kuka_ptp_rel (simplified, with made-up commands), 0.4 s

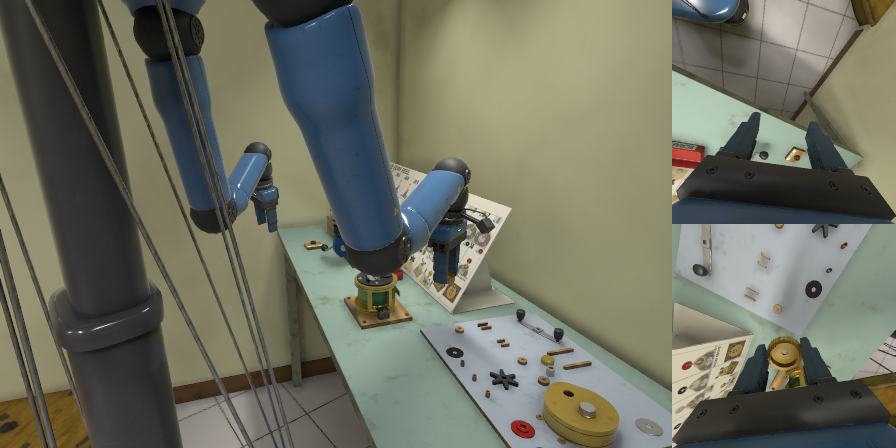R joints -18 19 88 -1 -106 -85, 526 -76 149, 0 -1 -100, -97 -22 0, 45. L joints 43 7 105 0 -104 -45, 390 504 163, 10 10 -99, 2 99 10, 64. Torso joints 787. Base. Camera -166 -581 527, 58 76 -30, 79 -61 -3

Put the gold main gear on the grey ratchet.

R: PTP_REL {A1 -10.39, A2 4.44, A3 -2.11, A4 0.07, A5 -2.42, A6 -3.61}
R: GRIP(41.0)
L: PTP_REL {A1 0.00, A2 -0.02, A3 0.05, A4 0.00, A5 -0.02, A6 0.00}
